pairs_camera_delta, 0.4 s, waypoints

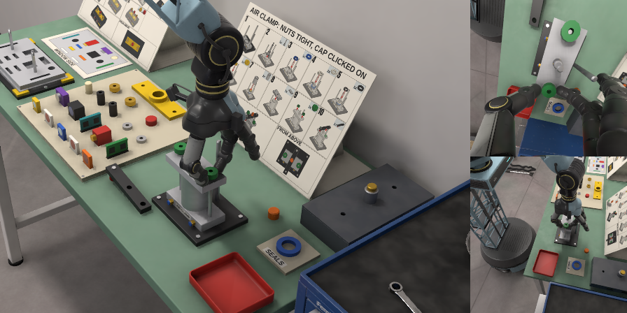R -47 25 1357, -4 80 60, 62 -45 64, 26, tips 0 -26 175, 30 96 175, 0 24 177, -30 100 175. Base. Camera 981, 4 -80 -60

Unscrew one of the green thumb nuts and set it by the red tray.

position x=+0 y=+0 z=-1 rotation rx=-2.1 ry=+38.5 rz=+28.8 grip=-1 thumb thumb_x=+0 thumb_y=+0 thumb_z=+0 index index_x=+0 index_y=-1 index_z=+0 middle middle_x=+0 middle_y=-1 middle_z=+0 ring ring_x=+0 ring_y=-1 ring_z=+0 | base forward=+0 left=+0 turn_left=+0.0
